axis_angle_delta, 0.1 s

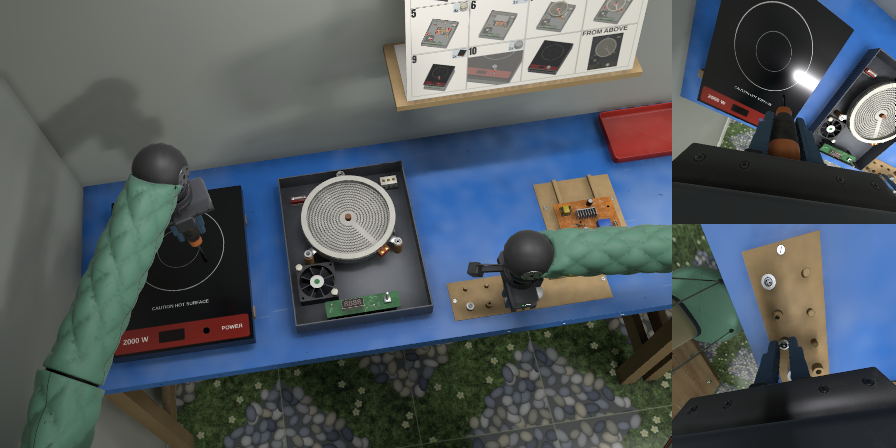R 551 -104 30, 0 -1 -100, 99 -12 0, 14. L 770 470 246, 0 0 -100, 15 -99 0, 29. Base. Camera 105 317 1415, 46 -8 -89, -26 -96 -5

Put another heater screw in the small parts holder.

right position: 0.0 0.0 0.2
left position: 0.0 0.0 0.0; gripper: 0.0
base: 0.0 0.0 0.0
